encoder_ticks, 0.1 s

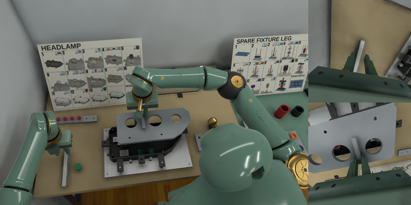R joints 128 -8 -96 66 -103 110 51, 520 101 141, 0 0 -100, 24 97 0, 11. L joints 126 72 -105 100 -121 113 -23, 511 428 64, -1 1 -100, -22 -98 -1, 28. Torso joints 170. Base. Camera 72 259 902, 52 -24 -82, -37 -93 4
3506,1953,960,2796,872,3305,2631,11,3485,2870,849,3183,670,3334,1789,28,170,0,0,2048

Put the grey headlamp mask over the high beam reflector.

3501,1891,962,2739,873,3301,2637,0,3484,2870,849,3183,671,3334,1789,28,170,0,0,2048
